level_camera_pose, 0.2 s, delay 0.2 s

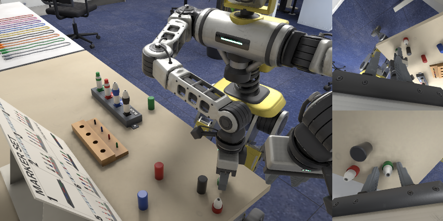R 158 578 506, 0 100 0, 21 0 98, 42. L 218 391 343, 4 92 38, -99 0 11, 35. Base. Camera 601, 0 57 82, 100 -1 0
R540644376500600500521500598042 L555598336504592538401500511035 B500500500

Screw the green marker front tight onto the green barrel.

R539647377
